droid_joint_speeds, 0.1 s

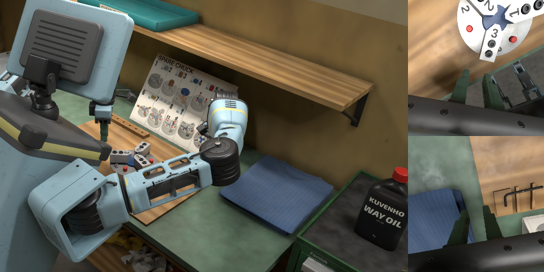R joints 137 31 -100 74 -77 92 40, 612 -217 118, -1 -1 -100, -3 100 -1, 25. L joints 140 27 -85 119 112 -94 51, 375 72 160, 0 0 -100, -68 -74 0, 24. Torso joints 351. Base. Camera -377 -901 893, 69 52 -50, 65 -75 11

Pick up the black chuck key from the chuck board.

[-0.07, -0.24, -0.05, -0.05, 0.02, -0.19, 1.92, 0.78, 0.00, -0.01, 0.00, -0.01, 0.00, 0.00, 0.00, 0.78, 0.000, 0.000, 0.000, 0.00]
